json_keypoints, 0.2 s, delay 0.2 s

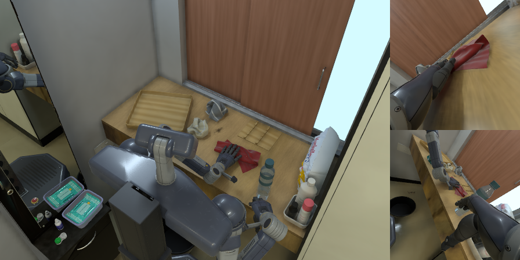R 293 -231 932, 15 15 -98, 71 67 21, 96, tips 15 -12 123, 21 105 125, 4 106 125, -13 107 122, -28 104 102. L 590 68 757, 47 7 -88, -87 -12 -47, 31, tips 56 -104 75, 27 -145 95, 4 -153 102, -18 -145 97, -40 -123 85. Base. Camera -453 -498 2235, 55 43 -72, 60 -80 -1
{"right": {"points": [275.1, -248.8, 1049.5, 252.1, -269.8, 920.0, 334.4, -191.9, 944.6], "thumb": [15.0, -12.2, 123.0], "index": [21.0, 104.7, 124.6], "middle": [3.6, 106.0, 125.2], "ring": [-12.8, 106.7, 121.5], "little": [-28.1, 104.4, 102.2]}, "left": {"points": [534.0, 60.1, 863.0, 567.7, 65.1, 745.2, 612.0, 71.1, 769.0], "thumb": [55.8, -103.6, 74.8], "index": [27.2, -145.4, 94.9], "middle": [4.2, -153.0, 101.6], "ring": [-17.9, -145.2, 97.3], "little": [-39.9, -123.0, 85.0]}, "base": [0.0, 0.0, 0.000]}

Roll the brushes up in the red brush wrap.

{"right": {"points": [275.2, -248.9, 1049.4, 252.1, -269.9, 919.8, 334.4, -191.9, 944.5], "thumb": [15.2, -11.9, 123.5], "index": [21.0, 105.9, 124.4], "middle": [3.7, 106.2, 125.2], "ring": [-12.7, 106.3, 121.6], "little": [-28.0, 104.6, 102.3]}, "left": {"points": [545.2, 64.2, 862.8, 578.9, 68.5, 744.9, 623.5, 73.6, 768.9], "thumb": [55.7, -103.7, 74.7], "index": [27.4, -145.1, 95.8], "middle": [4.2, -153.0, 101.7], "ring": [-17.5, -144.7, 97.8]}}
